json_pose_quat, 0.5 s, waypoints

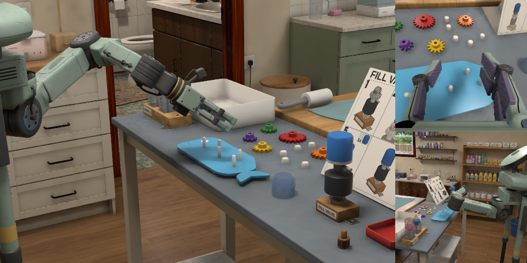R 656 -339 126, 68 -42 -60, -47 -88 9, 65. Base. Camera -525 -1540 642, 64 71 -31, 73 -68 -3
{"arm": {"position": [0.656, -0.339, 0.126], "rotation": [0.148, 0.873, -0.195, 0.421], "gripper": 0.065}, "base": [0.000, 0.000, 0.000]}

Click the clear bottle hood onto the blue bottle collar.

{"arm": {"position": [0.585, -0.512, 0.080], "rotation": [0.197, 0.810, -0.357, 0.421], "gripper": 0.072}}
